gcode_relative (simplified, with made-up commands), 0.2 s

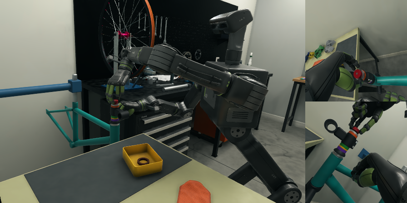R 526 -94 17, 62 36 -70, 61 33 72, 0, tips 14 41 124, 21 51 126, 4 50 125, -12 51 122, -28 53 109. L 527 -6 146, 1 0 -100, -42 -91 -1, 32, tips 15 -24 124, 24 -70 125, 6 -71 125, -10 -40 66, -21 -39 60. Base. Camera 414 896 414, -6 -96 -28, -100 4 6

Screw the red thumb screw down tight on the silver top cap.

T1 G91 G1 X0.4 Y0.1 Z-0.2
T2 G91 G1 X-0.2 Y-0.4 Z-0.7 A-0.3 B0.1 C15.8 S31.9
